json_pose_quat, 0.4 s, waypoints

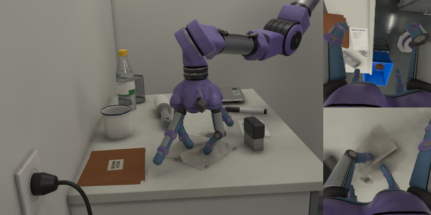R 703 -383 18, 0 0 -100, -7 -100 0, 36, tips 0 -28 178, 146 0 158, 0 28 178, -146 0 158. L 736 258 187, 0 0 -100, 0 -100 0, 195, tips 0 110 179, 110 0 179, 0 -110 179, -110 0 179. Camera 1394 99 408, -72 -62 -32, -64 77 -6
{"right": {"position": [0.703, -0.383, 0.018], "rotation": [0.002, -0.999, 0.037, 0.000], "gripper": 0.036, "thumb": [0.000, -0.028, 0.178], "index": [0.146, 0.000, 0.158], "middle": [0.000, 0.028, 0.178], "ring": [-0.146, 0.000, 0.158]}, "left": {"position": [0.736, 0.258, 0.187], "rotation": [0.000, 1.000, 0.000, 0.001], "gripper": 0.195, "thumb": [0.000, 0.110, 0.179], "index": [0.110, 0.000, 0.179], "middle": [0.000, -0.110, 0.179], "ring": [-0.110, 0.000, 0.179]}}

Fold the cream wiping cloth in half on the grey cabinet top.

{"right": {"position": [0.702, -0.383, 0.018], "rotation": [0.001, -0.999, 0.037, 0.002], "gripper": 0.035, "thumb": [0.000, -0.026, 0.179], "index": [0.146, 0.000, 0.157], "middle": [0.000, 0.026, 0.179], "ring": [-0.145, 0.000, 0.158]}, "left": {"position": [0.737, 0.258, 0.187]}}
